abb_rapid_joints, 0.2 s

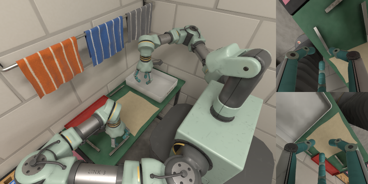R joints 105 41 -91 113 -118 113 106, 459 -182 1031, 6 -1 -100, -33 94 -3, 42, tips 0 -29 147, 25 14 147, -25 14 147. L joints 97 42 -101 133 -121 98 57, 363 161 923, 0 0 -100, 100 -6 0, 42, tips 0 29 146, 25 -14 146, -25 -14 147. Torso joints 348. Base. Camera 49 362 1625, 45 -53 -72, -78 -62 -3
T_ROB_R: MoveAbsJ [104.6,41.2,-91.4,113.0,-117.6,113.1,105.6], vmax, fine, tool0;
T_ROB_R: g_MoveTo 41.7;
T_ROB_R: Set_thumb [0.0,-29.0,146.7];
T_ROB_R: Set_index [24.9,14.4,146.7];
T_ROB_R: Set_middle [-24.9,14.4,146.7];
T_ROB_L: MoveAbsJ [96.9,41.5,-101.1,132.5,-120.6,98.0,57.5], vmax, fine, tool0;
T_ROB_L: g_MoveTo 41.8;
T_ROB_L: Set_thumb [0.0,29.0,146.2];
T_ROB_L: Set_index [25.0,-14.4,146.3];
T_ROB_L: Set_middle [-24.9,-14.5,146.6];
Set_torso [348.1];
Set_base [0.0,0.0,0.0];

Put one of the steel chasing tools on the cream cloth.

T_ROB_R: MoveAbsJ [101.5,39.1,-92.5,109.6,-120.5,109.2,103.7], vmax, fine, tool0;
T_ROB_R: g_MoveTo 41.6;
T_ROB_R: Set_index [24.8,14.6,147.1];
T_ROB_R: Set_middle [-24.8,14.6,147.1];
T_ROB_L: MoveAbsJ [95.3,41.4,-102.0,132.2,-122.4,97.0,57.8], vmax, fine, tool0;
T_ROB_L: g_MoveTo 41.7;
T_ROB_L: Set_thumb [0.0,29.3,146.3];
T_ROB_L: Set_index [25.6,-14.3,145.8];
T_ROB_L: Set_middle [-24.6,-14.6,146.1];
